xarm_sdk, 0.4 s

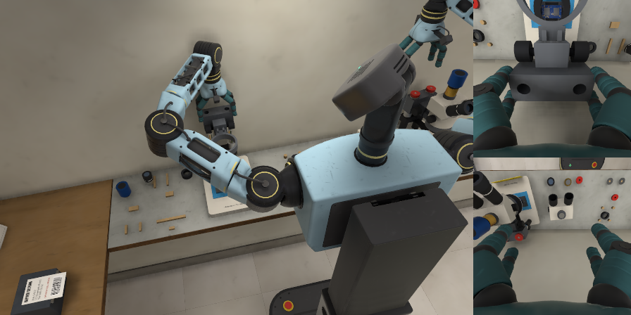R 382 -304 1290, 0 0 -100, 0 100 0, 101, tips 18 -59 131, 19 59 131, -19 59 131, -19 -59 131. L 510 292 1140, 0 0 -100, 0 100 0, 98, tips 19 56 131, 19 -58 131, -19 -58 131, -19 57 132. Base. Camera -395 339 1875, 68 -7 -73, -19 -98 -8
right.set_servo_cartesian([382.4, -303.5, 1290.3, -179.9, -0.2, 180.0])
right.set_gripper_position(772)
right.move_thumb(18.4, -59.1, 131.2)
right.move_index(18.6, 58.6, 131.2)
right.move_middle(-18.6, 58.7, 131.3)
right.move_ring(-18.6, -58.5, 131.3)
left.set_servo_cartesian([509.7, 292.1, 1140.3, 179.8, 0.1, -179.7])
left.set_gripper_position(743)
left.move_thumb(18.6, 56.1, 131.2)
left.move_index(18.6, -57.8, 131.4)
left.move_middle(-18.6, -57.7, 131.5)
left.move_ring(-18.6, 56.8, 132.1)
base.move(0.0, 0.0, 0.0)

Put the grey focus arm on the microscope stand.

right.set_servo_cartesian([381.0, -303.1, 1290.8, -179.9, -0.2, 180.0])
right.move_thumb(18.4, -59.7, 131.1)
right.move_index(18.6, 58.4, 131.1)
right.move_middle(-18.6, 58.7, 131.0)
right.move_ring(-18.6, -58.5, 132.0)
left.set_servo_cartesian([512.7, 291.1, 1138.8, 179.9, 0.3, -180.0])
left.set_gripper_position(630)
left.move_thumb(18.6, 15.6, 129.0)
left.move_index(18.6, 4.0, 122.4)
left.move_middle(-18.6, 3.2, 122.3)
left.move_ring(-18.6, -2.9, 123.5)
base.move(0.1, 0.2, 0.0)
